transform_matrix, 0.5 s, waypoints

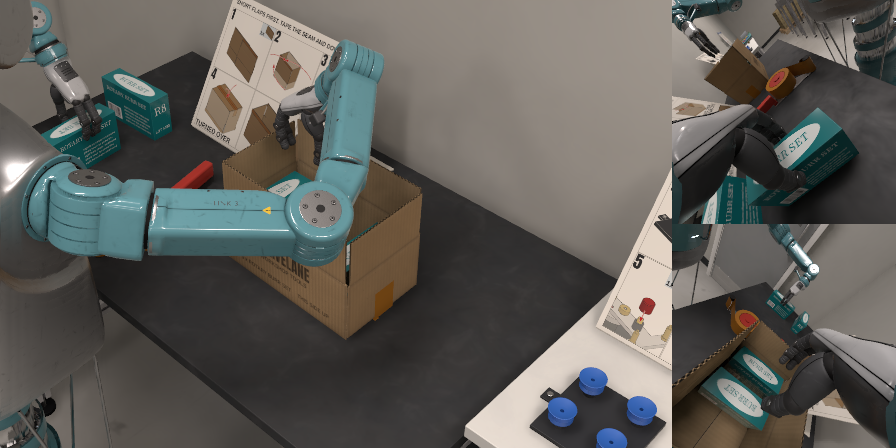R 513 -281 1027, 1 0 -100, 19 98 1, 57, tips 15 11 124, 21 82 125, 4 83 126. L 518 274 868, 0 0 -100, 11 99 0, 51, tips 15 -13 125, 21 -79 126, 4 -78 125. Base. Camera -600 -1061 1984, 65 42 -64, 54 -84 0
right matrix: -0.982 0.186 0.009 0.513 0.186 0.983 0.005 -0.281 -0.008 0.006 -1.000 1.027; gripper: 0.057; thumb: 0.015 0.011 0.124; index: 0.021 0.082 0.125; middle: 0.004 0.083 0.126
left matrix: -0.994 0.107 -0.002 0.518 0.107 0.994 0.002 0.274 0.002 0.002 -1.000 0.868; gripper: 0.051; thumb: 0.015 -0.013 0.125; index: 0.021 -0.079 0.126; middle: 0.004 -0.078 0.125
base: 0.000 0.000 0.000

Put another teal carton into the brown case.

right matrix: -0.985 0.173 -0.001 0.513 0.173 0.985 0.003 -0.281 0.001 0.003 -1.000 1.028
left matrix: -0.996 0.091 -0.001 0.518 0.091 0.996 0.004 0.274 0.001 0.004 -1.000 0.878; gripper: 0.028; thumb: 0.017 -0.043 0.117; index: 0.020 -0.056 0.120; middle: 0.004 -0.063 0.122
